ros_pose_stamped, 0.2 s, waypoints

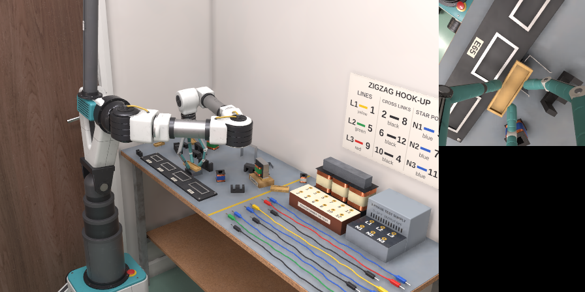R 388 -95 861, 7 -1 -100, 99 12 7, 36, tips 0 -23 200, 21 13 200, -22 13 200. Base. Camera -622 -1761 1837, 51 75 -42, 82 -57 0
pose: {position: {x: 0.3885, y: -0.0955, z: 0.8610}, orientation: {x: 0.663, y: 0.748, z: 0.019, w: 0.029}}
gripper: {position: 0.0363}
thumb: {thumb_x: 0.0000, thumb_y: -0.0232, thumb_z: 0.2005}
index: {index_x: 0.0215, index_y: 0.0133, index_z: 0.1999}
middle: {middle_x: -0.0218, middle_y: 0.0126, middle_z: 0.1998}
base: {forward: 0.0000, left: 0.0000, turn_left: 0.000}

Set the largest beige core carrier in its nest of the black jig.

pose: {position: {x: 0.3714, y: -0.1539, z: 0.8584}, orientation: {x: 0.682, y: 0.730, z: 0.025, w: 0.043}}
gripper: {position: 0.0213}
thumb: {thumb_x: 0.0000, thumb_y: -0.0181, thumb_z: 0.1994}
index: {index_x: 0.0189, index_y: 0.0093, index_z: 0.1991}
middle: {middle_x: -0.0198, middle_y: 0.0091, middle_z: 0.1989}
base: {forward: 0.0000, left: 0.0001, turn_left: 0.000}
